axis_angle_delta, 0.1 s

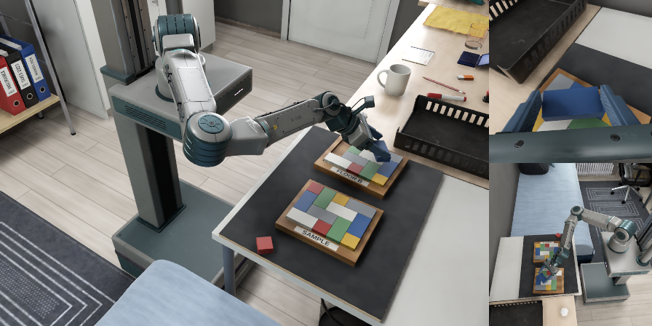R 627 176 108, 67 46 -59, 56 -83 -1, 74. Base. Camera 797 -791 852, -41 62 -67, 84 55 0

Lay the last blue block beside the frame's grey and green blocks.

position: -2.7 0.2 -0.1; rotation: 0.00 0.00 -1.00 9.5; gripper: 7.1
base: 0.0 0.0 0.0
